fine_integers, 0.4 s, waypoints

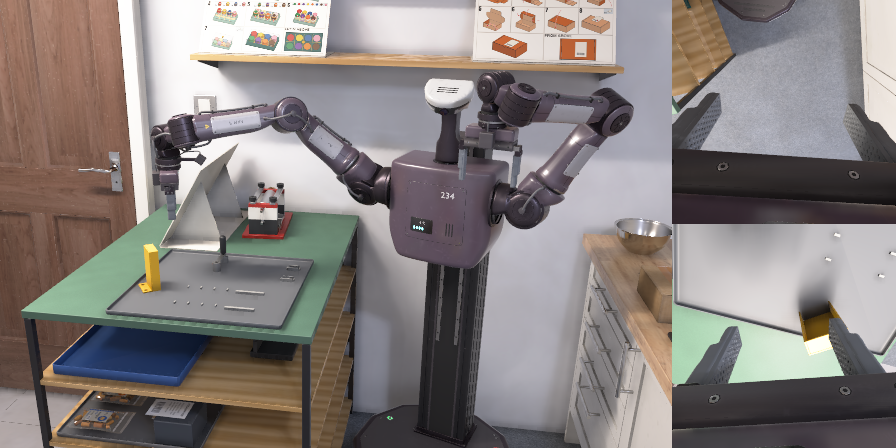R 404 -670 206, 0 0 -100, 76 65 0, 78. L 259 164 384, 0 0 -100, 0 100 0, 110. Base. Camera 1738 558 779, -83 -44 -33, -48 88 2
40447,-66952,20640,-13182,-28460,-15,7810,25943,16402,38404,-9,-31399,-5,11000,0,0,0

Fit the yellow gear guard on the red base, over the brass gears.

48407,-67598,16383,-8796,-30145,20,7810,25957,16388,38394,-9,-31396,-5,11000,2,-3,-1
